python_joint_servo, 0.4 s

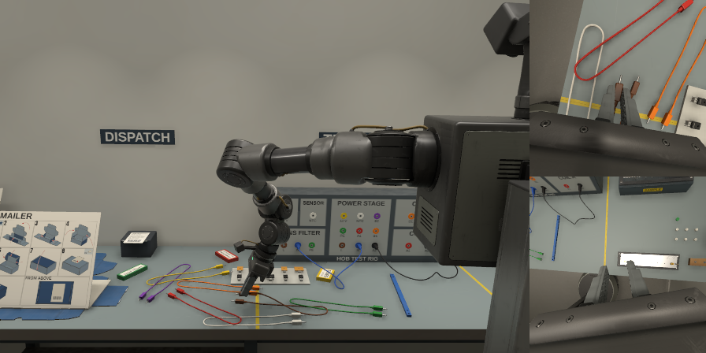R joints 126 76 -101 132 -79 10 130, 434 -395 410, 38 20 -91, 34 -94 -6, 30. L joints 78 63 -121 98 -64 -30 -135, 376 584 67, -2 42 -91, 99 12 3, 11. Torso joints 917. Base. Camera -763 466 683, 97 5 -22, 6 -100 2
right.servo_j([2.193, 1.324, -1.769, 2.307, -1.385, 0.166, 2.277])
right.gripper.move(0.030)
left.servo_j([1.361, 1.107, -2.118, 1.704, -1.126, -0.528, -2.365])
left.gripper.move(0.011)
torso.move(0.917)
base.move(0.000, 0.000, 0.000)

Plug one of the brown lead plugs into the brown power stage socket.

right.servo_j([2.196, 1.324, -1.768, 2.308, -1.387, 0.169, 2.278])
left.servo_j([1.454, 1.133, -2.028, 1.823, -1.283, -0.358, -1.994])
left.gripper.move(0.000)
